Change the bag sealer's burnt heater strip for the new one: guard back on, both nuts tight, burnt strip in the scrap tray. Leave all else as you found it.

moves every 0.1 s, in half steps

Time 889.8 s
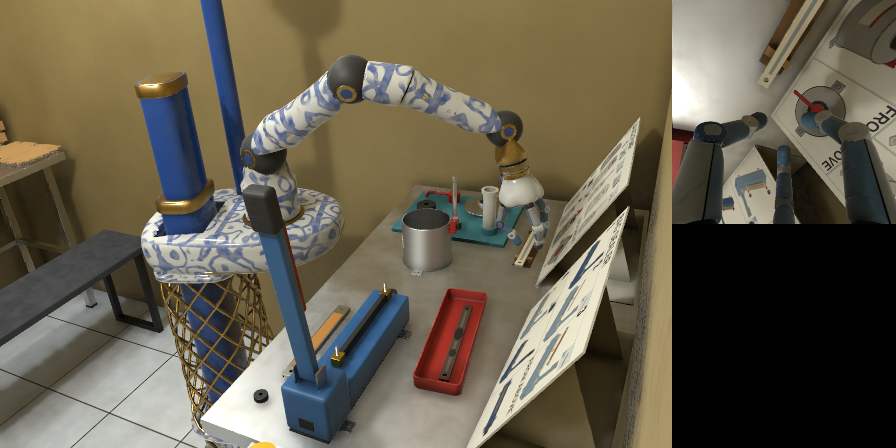C527 R590658530522597489588475460045t500470647i527515647m474515647e501567544

R543518602510506515500
R540520602510506518500
R537520599510506518500
R532520590508504516500
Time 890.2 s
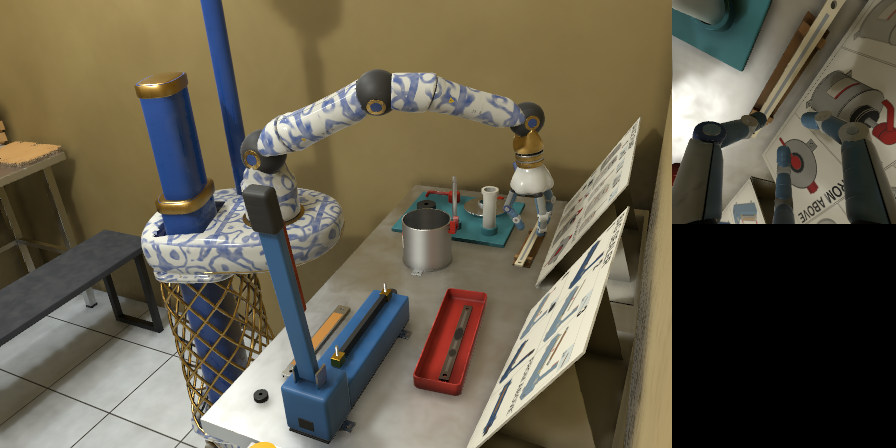C527 R598662551509599495589490455046t500469647i527515647m473515647e514579555

R527516576507504515500
R519512557506502511500
R513510541504502507500
R507506521503502503500
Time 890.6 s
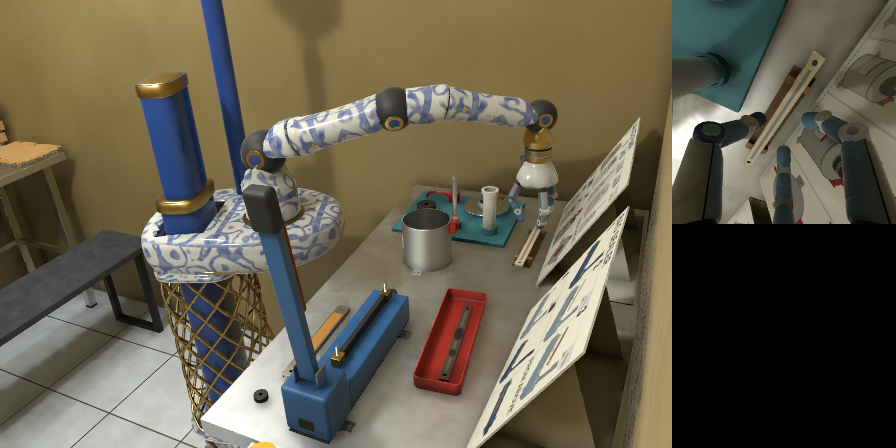C527 R602665564500600499588499453046t500469647i527515647m473515647e522590565

hold
hold
hold
hold
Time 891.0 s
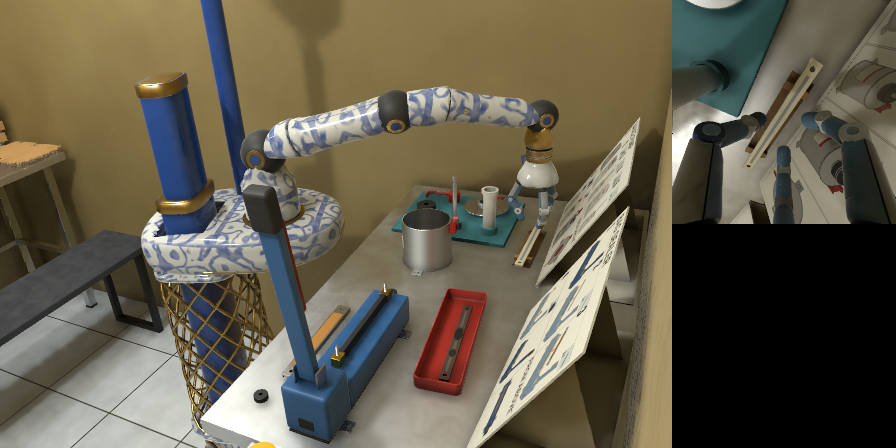C527 R603665565500600500588500452046t500469647i527515647m473515647e522592565

R493510479499500498500
R487522462496500495500e487482462
R486536457498502494500
R487544469499502496500
